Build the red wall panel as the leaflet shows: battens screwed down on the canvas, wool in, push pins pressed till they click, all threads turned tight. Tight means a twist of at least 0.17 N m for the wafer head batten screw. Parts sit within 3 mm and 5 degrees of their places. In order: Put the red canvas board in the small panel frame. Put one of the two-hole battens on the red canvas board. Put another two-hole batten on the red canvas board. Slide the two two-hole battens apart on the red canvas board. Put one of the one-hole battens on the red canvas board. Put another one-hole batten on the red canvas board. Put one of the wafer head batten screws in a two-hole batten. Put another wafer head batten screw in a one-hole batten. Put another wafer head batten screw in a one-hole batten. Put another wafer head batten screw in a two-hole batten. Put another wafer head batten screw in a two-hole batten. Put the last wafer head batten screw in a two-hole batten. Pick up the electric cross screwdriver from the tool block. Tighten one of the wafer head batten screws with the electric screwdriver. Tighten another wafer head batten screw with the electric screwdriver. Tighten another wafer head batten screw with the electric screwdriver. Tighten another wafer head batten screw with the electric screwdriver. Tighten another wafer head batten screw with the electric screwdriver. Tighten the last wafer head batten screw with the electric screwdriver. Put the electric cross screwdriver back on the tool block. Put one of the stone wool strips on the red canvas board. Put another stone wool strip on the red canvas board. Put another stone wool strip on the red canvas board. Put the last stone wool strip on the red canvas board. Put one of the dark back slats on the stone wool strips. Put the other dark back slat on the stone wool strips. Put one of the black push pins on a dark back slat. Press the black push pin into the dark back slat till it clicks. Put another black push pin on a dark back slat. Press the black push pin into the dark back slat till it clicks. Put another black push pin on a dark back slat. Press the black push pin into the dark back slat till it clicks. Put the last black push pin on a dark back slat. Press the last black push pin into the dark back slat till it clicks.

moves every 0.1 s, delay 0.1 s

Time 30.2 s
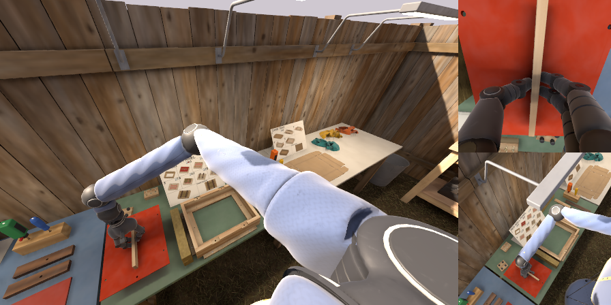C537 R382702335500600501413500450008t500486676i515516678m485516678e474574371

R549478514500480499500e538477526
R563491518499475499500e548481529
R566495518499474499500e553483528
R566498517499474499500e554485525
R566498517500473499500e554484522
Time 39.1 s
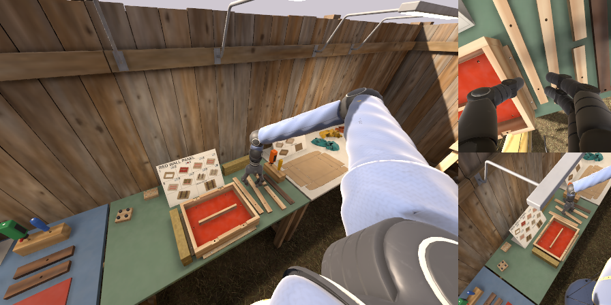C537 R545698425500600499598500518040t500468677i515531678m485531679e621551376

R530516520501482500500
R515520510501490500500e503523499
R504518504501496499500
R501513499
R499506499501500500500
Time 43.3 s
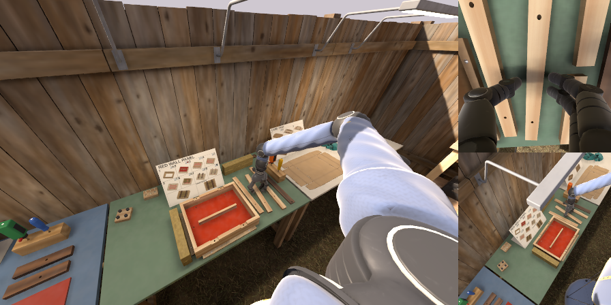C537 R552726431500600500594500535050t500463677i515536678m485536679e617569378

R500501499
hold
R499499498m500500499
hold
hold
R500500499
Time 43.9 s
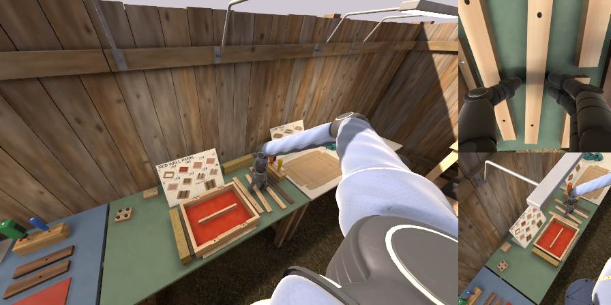C537 R552727431500600500594500535050t500463677i515536678m485535678e617569378

hold
R500501499
hold
Ri500499500
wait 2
Rt500505500i500495500m500496501
hold
Rm500495500
Rt500505500i500495500m500495500
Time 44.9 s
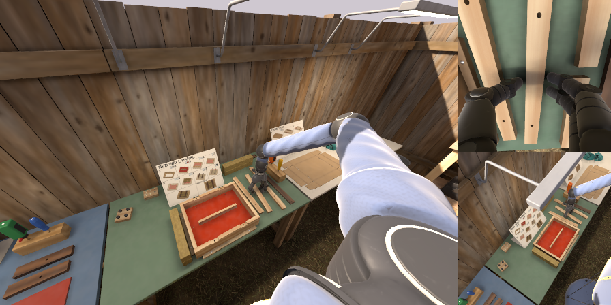C537 R552727431500600500594500535044t500466677i515531678m485534678e617569378

Rt500505500i500495500m500494500
Rt500506500i500495500
Rt500506500i500495500m500495500
Rt500506500i500501500m500495500
Rt500506500i500501500m500495500
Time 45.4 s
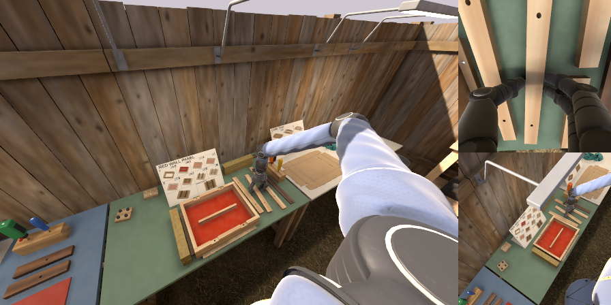C537 R552726431500600500593501535033t500471677i515526678m485527678e617569378

Rt500506500m500495500
Rt500502499i500499500m500499500
Rt500510496i500493498m500492497
Rt500519493i500486496m500486495
Rt500525490i500482494m500482494
R500500498t500523491m500482494
hold
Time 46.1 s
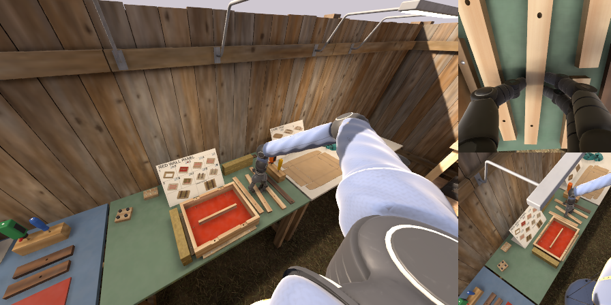C537 R552727431500600500594500535028t500475676i515525678m485525678e617569378

hold
R500491498e499496501
R500480498e503489499
R499465499
R499455497
R495449493500503500500
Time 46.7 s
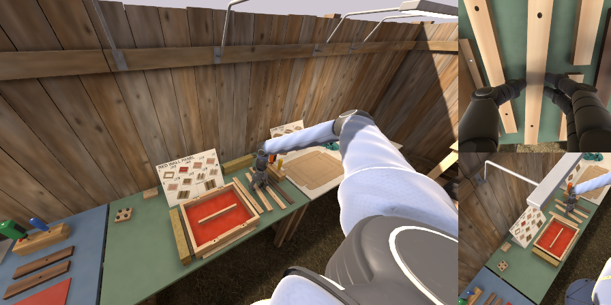C537 R552715430500600500594500535028t500475676i515525678m485525678e621563376

R488449487500508500500
R475461473501516499500
R462474460502525498500e494495504
R455487452503529498500e484500510
R453492452503530498500e477503514
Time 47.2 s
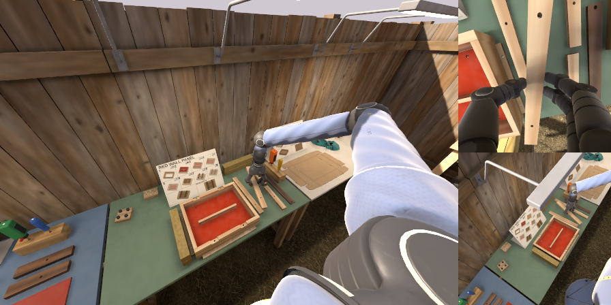C537 R538698416502600504600498503028t500475676i515525678m485525678e623558375

R454494451503530498500e473506516
R455493452503530499500e467507517
R456494452503529499500e462505519
R456494452503529499500e455506520
R456493453503529499500e452506520
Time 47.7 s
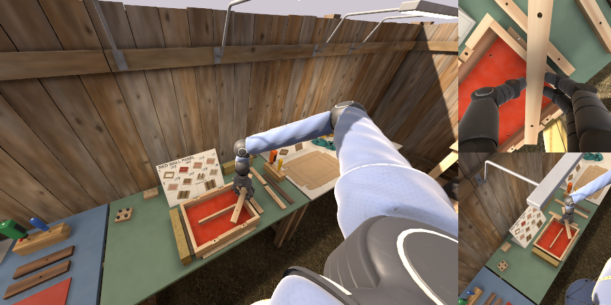C537 R517695393507599508589497455028t500475676i515525678m485525678e604560385

R457494453503529499500
R460494457503527498500e442502518
R463495461502525499500e441490516
R470496469502520499500e450488512
R479499476501515499500e460489508
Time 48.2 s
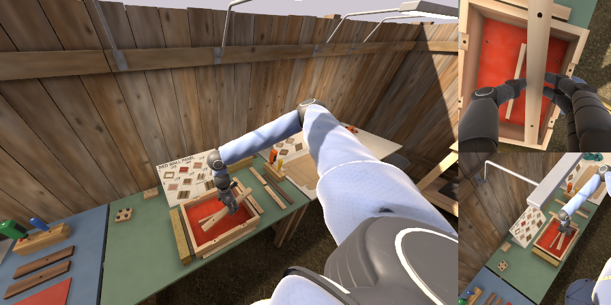C537 R496694370513599509556500417028t500475676i515525678m485525678e575559394

R487501484500509499500e471489505
R494504492500504500500e487495503
R498503498e499501501
hold
hold
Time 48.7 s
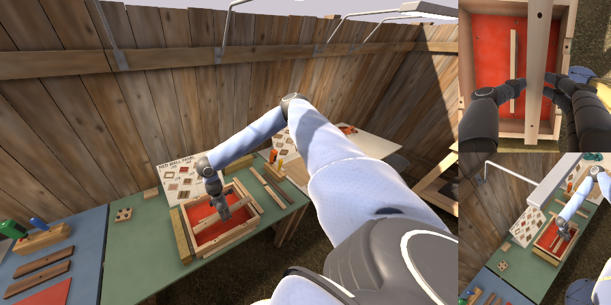C537 R493695366514599509548501412028t500475676i515525678m485525678e566556395

R499498498
hold
hold
hold
hold
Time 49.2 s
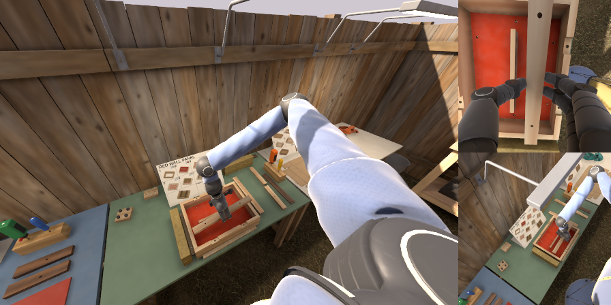C537 R493695366514599508548500412028t500475676i515525678m485525678e566556395

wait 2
R499507499500501499500
R499515499
R499522498
R499524498500500499500
R499524497
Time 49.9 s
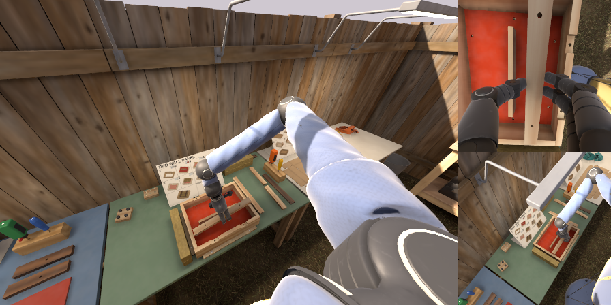C537 R493702366515598508547500412028t500475676i515525678m485525678e563562395

R498521497
R498518497500500501500e499512499
R499517498
R500515500499500504500
R502514500497500507500
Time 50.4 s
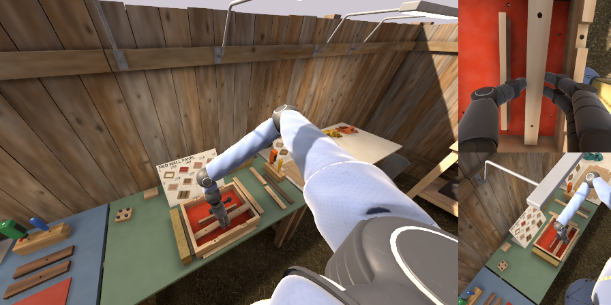C537 R492714366515599507548499412028t500475676i515525678m485525678e563570395

R503511501496500508500
R502510500496500507500
R501509499497500506500
R500507500498500505500
R500505500499500504500
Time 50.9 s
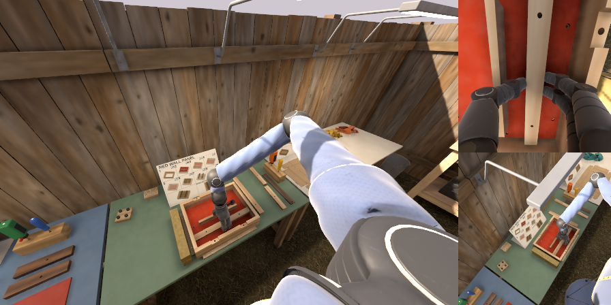C537 R492721366504600501548499412028t500475676i515525678m485525678e575574392

R500504499499500503500
hold
hold
Rt500516495i500486496m500486496
Rt500505499i500495499m500495499
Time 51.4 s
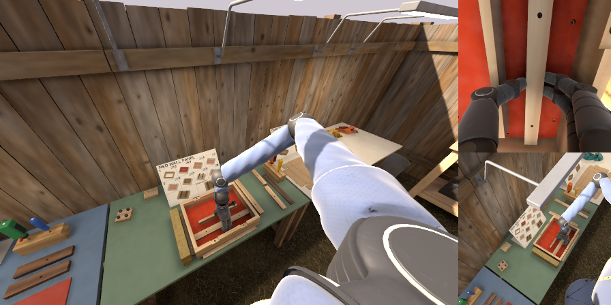C537 R492722367500600500548499412029t500474676i515526678m485526678e578575392

Rt500499500i500501500m500501500
Rt500498500i500502500m500502500
Rt500497500i500503500m500503500
Rt500497500i500503500m500503500
Rt500497500i500503500m500503500
R500500498t500497500i500503500m500503500
Rt500497500i500503500m500503500
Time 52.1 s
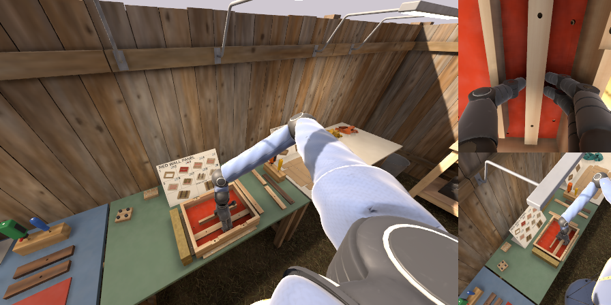C537 R492722367500600499548499412036t500471676i515529678m485529677e578575392

Rt500497500m500503500
hold
Rt500498501
Rt500498501
Rm500501501
Rm500499501
R500498499i500499500
R500491499m500499500
R500482499t500501500
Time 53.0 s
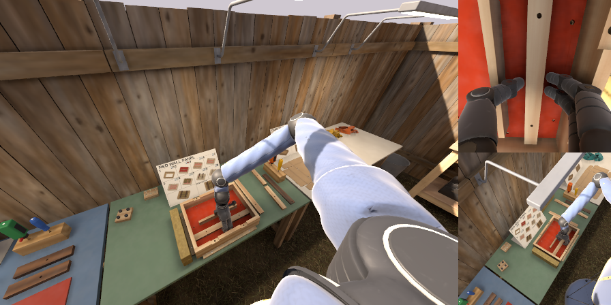C537 R493721366501600499548499412040t500468676i515531677m485531678e579575392

R499473498t500501500e505483501
R499468499t500500501m500501500e506480501
R500464501500498500500t500499500i500501500e509477500
R502465508500495500500
R507477528500485499500i500501501
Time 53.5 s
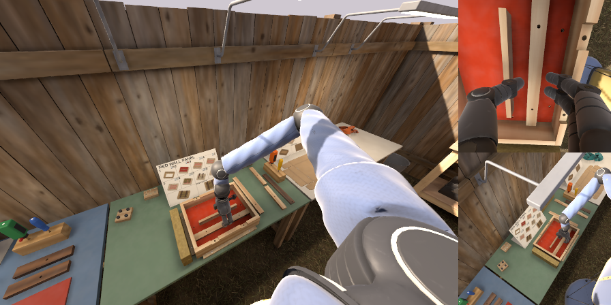C537 R493704369500600500553500415040t500468676i515531678m485531678e583564392

R512492549499475499500
R515498561499470500500
R516499563500469500500e513486497
R516498562501468500500e506487499
R515497561501468500500
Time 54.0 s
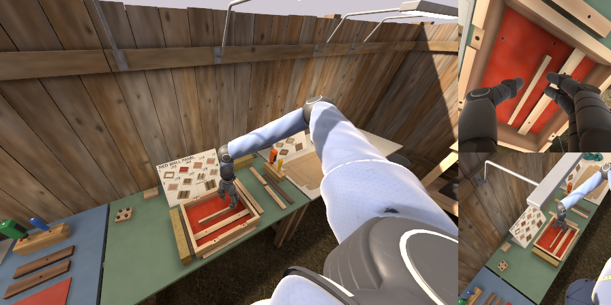C537 R500703398501600499587499451041t500468676i515531678m485531678e589556390

R516498562501468500500
R516498563501468501500e496492501
R516498562501469501500e490491503
R516497563502468500500e487495503
R514498560502469500500e492511503
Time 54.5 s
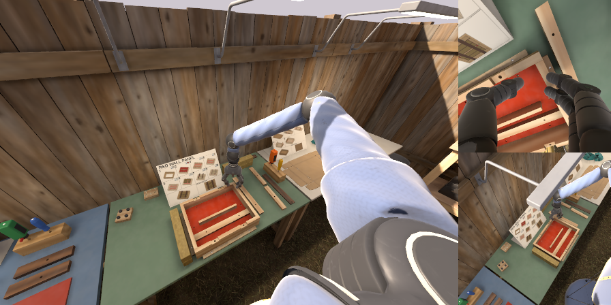C537 R509703435500600499599500513041t500468676i515531678m485531678e586551391

R514500555501471500500
R514497548501475500500e490515503
R510499539501479500500
R507506524501486500500
R502511513502493500500
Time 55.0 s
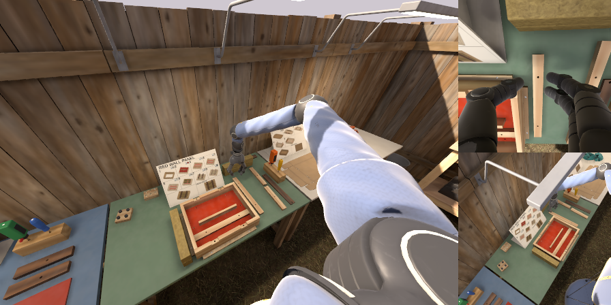C537 R514705456499600499588501547041t500468676i515531678m485531678e581557392

R501510504502497499500
R500507500
hold
hold
hold
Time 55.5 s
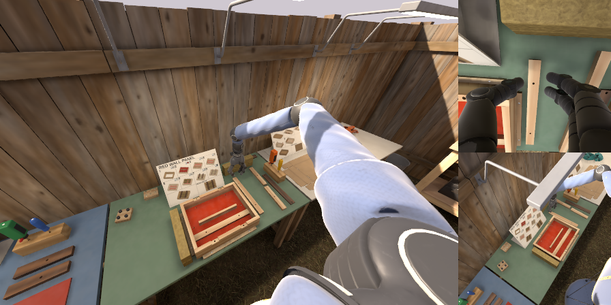C537 R515709457500600500587500549041t500468676i515531678m485531678e579560392

hold
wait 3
R499505498t500495500i500504499m500505500
R499513498
R499522499i500504500
R499527499
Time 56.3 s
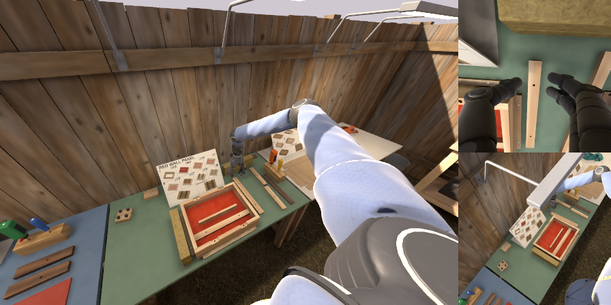C537 R514714457500600500587500549049t500463676i515535678m485535678e577563393

R500527498500500500500
R500523498
R500517499
R500512498
R500506499
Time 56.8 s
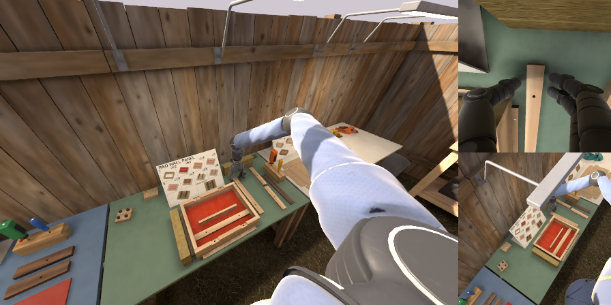C537 R515726457500600500587500549050t500463676i515536678m485536678e573571393

R500504498
hold
hold
hold
Rt500505500i500495500m500495500
hold
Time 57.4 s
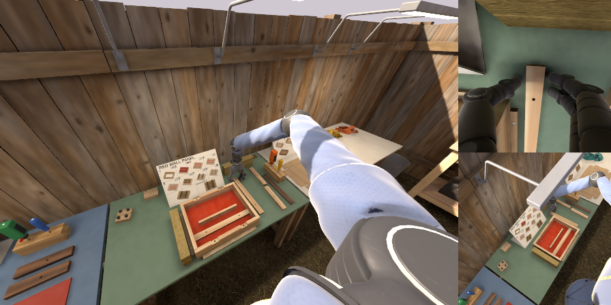C537 R515728457500600500587500549049t500464676i515535678m485535678e572572393

Ri500495500
Rt500505500i500495500m500495500
Ri500495500
Rt500504500i500495500m500496500
Rt500504500i500495500m500496500
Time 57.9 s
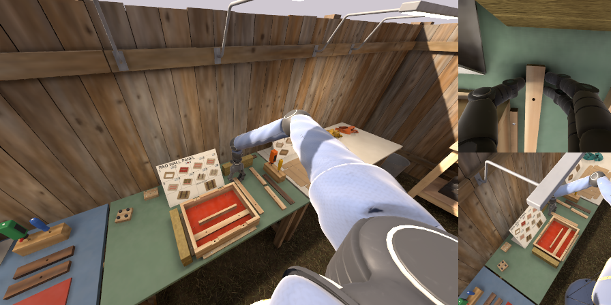C537 R515728457500600500587500549034t500471676i515527678m485528678e573572393

Rt500504500i500495500m500496500
Rt500499500i500499500m500496500
Rt500504499i500496499m500497499
Rt500514495i500489496m500491497
Rt500523492i500483494m500485495
Rt500523491i500482494m500484494
Rt500523491i500482494m500483494
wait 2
R499489499
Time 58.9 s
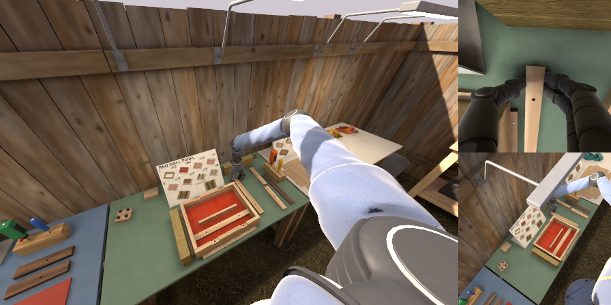C537 R515728457500600500587500549028t500474676i515525678m485525678e573572393

R499478499
R500464499
R500455496
R497451484
R494455471499503500500
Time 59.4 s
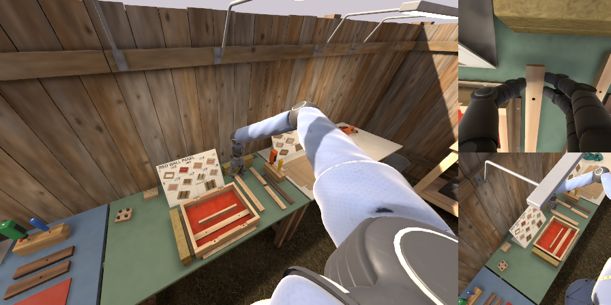C537 R514710455500600501587500549028t500474676i515525678m485525678e581561392

R493466465500514500500e520483496
R494478467502525499500
R495487474503532499500
R495490479503534499500
R496492481503534500500
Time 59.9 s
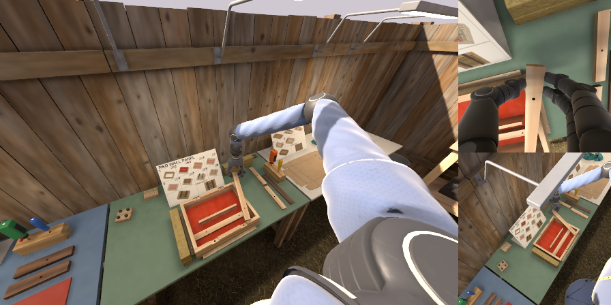C537 R511698440502600507600498501028t500474676i515525678m485525678e591556389

R495491482504534500500
R496490482504534501500e504504499
R496490482504534501500e503503499
R497491482505534502500e503504499
R496491482505534502500
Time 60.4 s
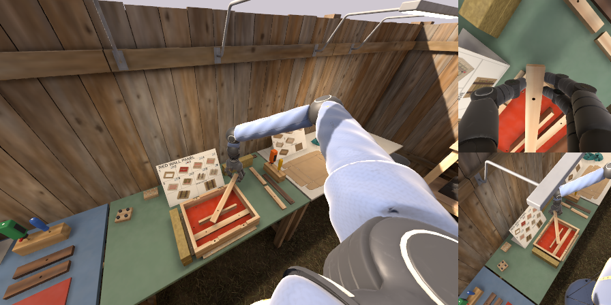C537 R510694432505599513585503447028t500474676i515525678m485525678e595557388

R496491482505532502500
R495490480505531502500
R494488474504524502500
R494485469502515501500
R494486470501507501500
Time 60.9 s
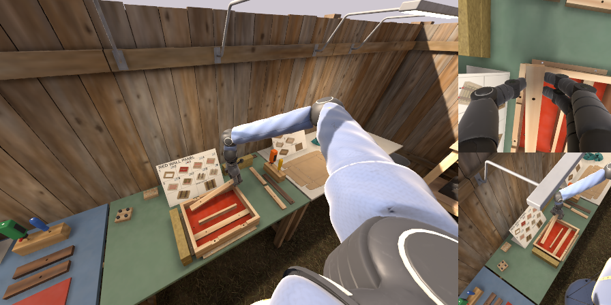C537 R508688419509598518550511414028t500474676i515525678m485525678e596558388

R495491477500503500500
R497498486
R498503494499500500500e499501501
hold
hold
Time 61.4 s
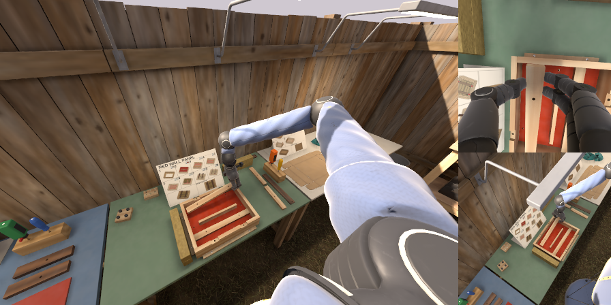C537 R507689415509598518549511414028t500474676i515525678m485525678e595557388

hold
hold
hold
hold
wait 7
R500506499499500501500
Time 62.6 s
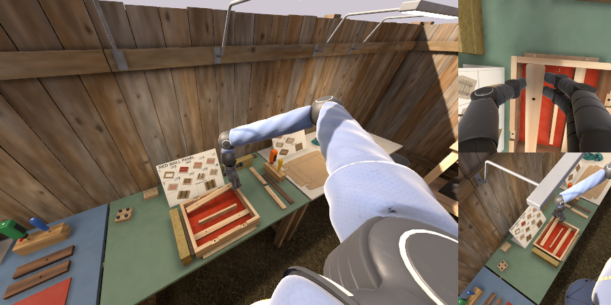C537 R507688415509598518549511414028t500474676i515525678m485525678e595557388

R500515498498500502500
R500521498498500503500
R499522498
R498522497
R496520497500500501500
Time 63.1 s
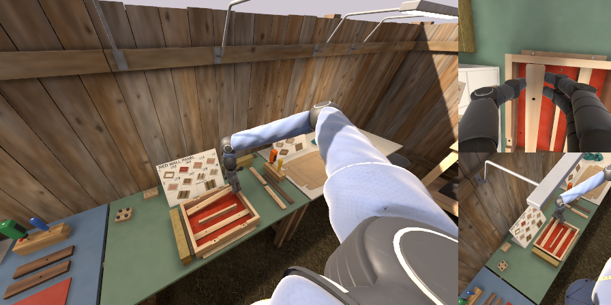C537 R506699414507599515549510413028t500474676i515525678m485525678e594564388

R497519497e495510501
R499516499500500502500
R502516499499500503500
R503515499498500505500
R502514500497500505500
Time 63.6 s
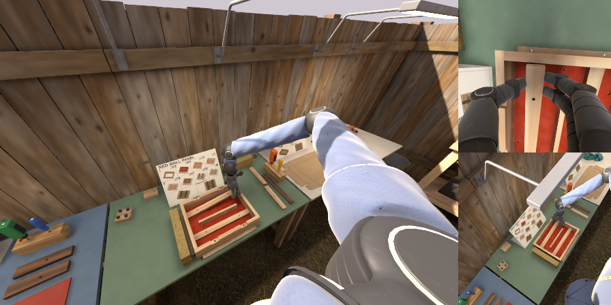C537 R506710414503599513548510413028t500474676i515525678m485525678e595569388

R502513500497500505500
R501513500498500505500
R502512500498500505500
R502510499498500505500
R501508499499500504500
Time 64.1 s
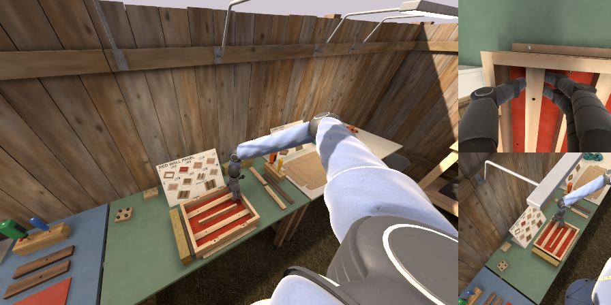C537 R507717415496600509547510413028t500474676i515525678m485525678e600573385

R500507499499500503500
R500507499499500503500
R500506499499500503500
R500504499
hold
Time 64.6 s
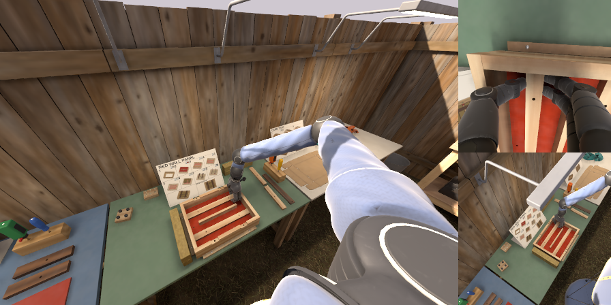C537 R507721415492599507547510412028t500474676i515524678m485525678e602576384

R500500499500500501500
hold
hold
R500498499
hold
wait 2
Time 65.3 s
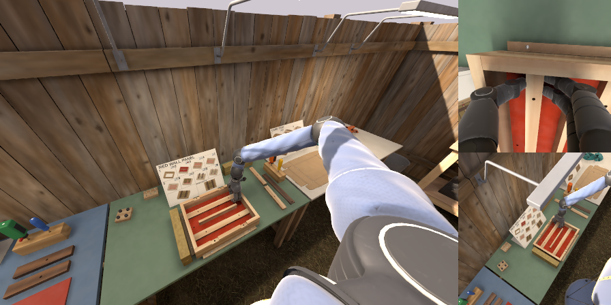C537 R507721415491599507547510412028t500474676i515524678m485525678e602576384

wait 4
R500498499500500500500t500516495i500488497m500487496
Rt500505499i500496499m500496499
Rt500499500i500501500m500501500
Rt500498500i500502500m500502500
Rt500497500i500503500m500503500
hold
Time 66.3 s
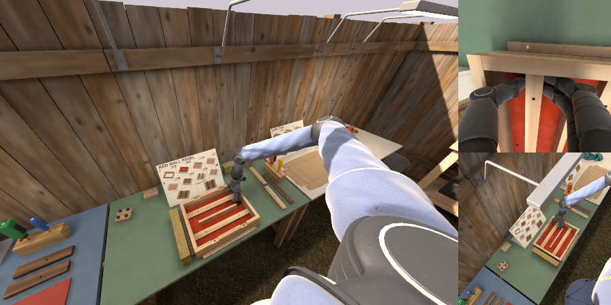C537 R507721415491599507547510412033t500471677i515526678m485527678e602576384

Rt500499499i500502500
Ri500502500
R499497498i500502500
R499491498i500502500
R499483498m500501500
R498473496t500499501
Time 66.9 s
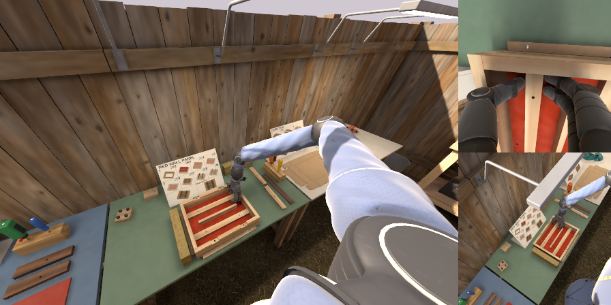C537 R507719415491599507547510412037t500470676i515529678m485529678e603574384

R493470490499500499500
R485479478498500498500
R476491468498500498500e480500508
R473498462498499497500e474502510
R473499462498499497500
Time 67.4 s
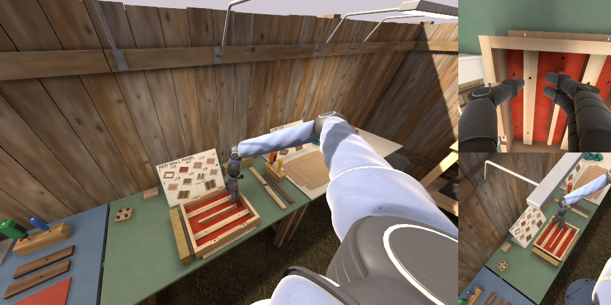C537 R500709405493600505547508412038t500469677i515529678m485529678e598571387

R473500461498500497500
R474500462497500497500
R475500463497500497500
R477503467498500497500e471507507
R485512478e477510504
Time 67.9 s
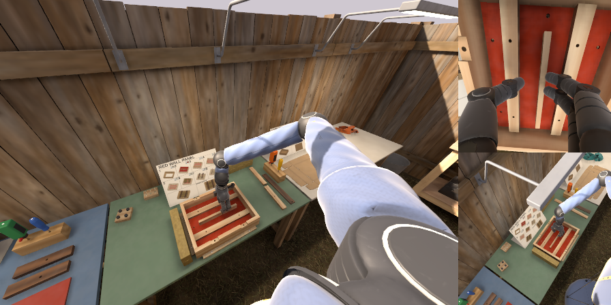C537 R487710385498600501548502412038t500469677i515529678m485529678e583575391

R492520489e485514501
R498521495499500500500e494514499
R500516497
R500511499
R500507499
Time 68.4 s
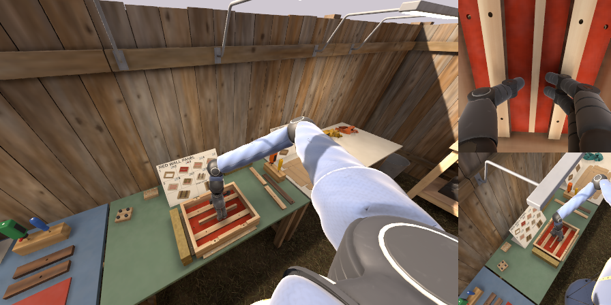C537 R484720381500600500548500412038t500469677i515529678m485529678e578580391

hold
hold
Rt500499500i500501500m500501500
Rt500491500i500509500m500509500
Rt500482500i500518500m500518500
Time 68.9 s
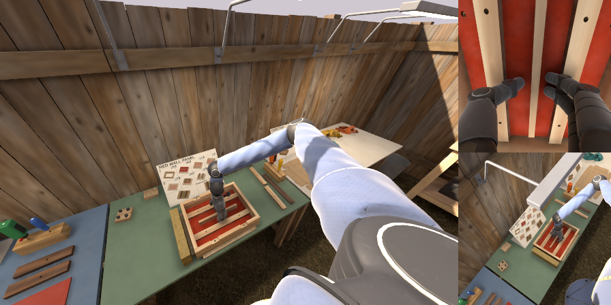C537 R484721381499600500548500412043t500467677i515532678m485532678e578581391

Rt500476500i500524500m500524500
Rt500474500i500528500m500528500
Rt500474500i500529500m500531499
Rt500467498i500524500m500530498
Rt500463495i500526500m500532497
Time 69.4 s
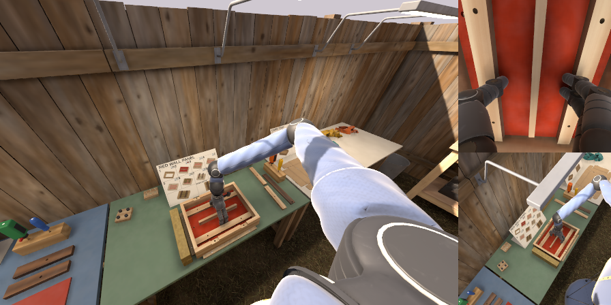C537 R484721381499600500548500412123t500427677i515571678m485573678e578581391

Ri500515501m500518500
Rt500489498i500511500m500509500
Rt500499500i500504499m500508498
R499499499m500505499
Rt500501500
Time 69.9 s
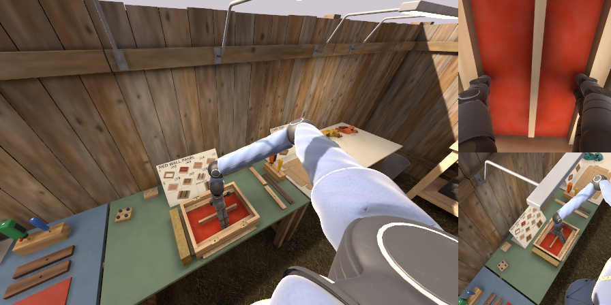C537 R484721381499600500548500412152t500404675i515590678m485595677e578581391

R499499500t500502501i500501500m500500501
R498499502t500503501m500498500
R499498501t500502502m500496501
R500498498t500501501m500496501
R502499495
